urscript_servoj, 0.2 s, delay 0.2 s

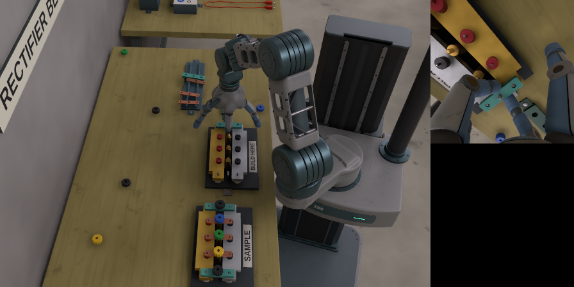R joints 32 103 20 113 0 47 26, -50 -341 52, 0 0 -100, -94 -33 0, 14, tips 0 -16 157, 98 0 156, 0 17 157, -97 0 156. Torso joints 587. Base. Camera 959 -83 1122, -64 -19 -75, -30 96 1
servoj([0.5572, 1.7969, 0.3443, 1.9786, -0.0058, 0.8176, 0.4548])
rq_move(233)
set_thumb([0.000, -0.016, 0.157])
set_index([0.098, 0.000, 0.156])
set_middle([0.000, 0.017, 0.157])
set_ring([-0.097, 0.000, 0.156])
set_torso([0.587])
set_base([0.000, 0.000, 0.0000])

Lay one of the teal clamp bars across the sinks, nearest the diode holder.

servoj([0.5574, 1.7967, 0.3403, 1.9774, -0.0060, 0.8226, 0.4547])
rq_move(221)
set_thumb([0.000, -0.021, 0.157])
set_middle([0.000, 0.022, 0.157])
set_base([0.000, 0.000, -0.0002])
